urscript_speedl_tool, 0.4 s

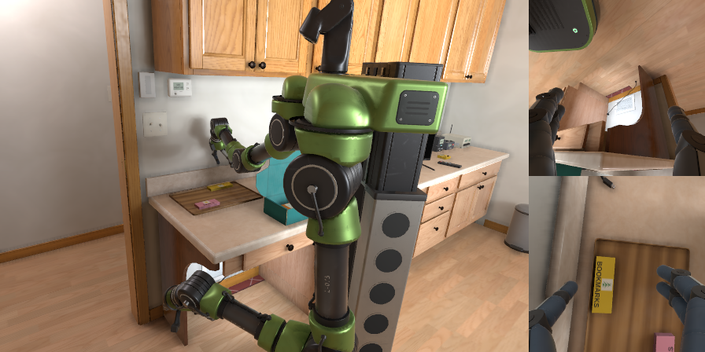R -182 505 1682, 33 92 19, 74 -13 -66, 100, tips 0 -59 145, 12 58 146, -12 58 146. L -191 726 826, 8 82 57, -99 0 13, 126, tips 0 75 145, 12 -74 147, -12 -74 147. Base. Camera 1413, 2 32 95, 100 -5 0

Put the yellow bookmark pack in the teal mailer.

speedl(in_tool([-0.056, -0.041, 0.071, 0.13, -0.34, 0.32]), a=5) # right
rq_move(54) # right
set_thumb([0.000, 0.000, 0.000]) # right
set_index([0.000, 0.000, 0.000]) # right
set_middle([0.000, 0.000, 0.000]) # right
speedl(in_tool([0.000, 0.000, 0.000, 0.00, 0.00, 0.00]), a=5) # left
rq_move(0) # left
set_thumb([0.000, 0.000, 0.000]) # left
set_index([0.000, 0.000, 0.000]) # left
set_middle([0.000, 0.000, 0.000]) # left
set_base([0.000, 0.000, 0.000])
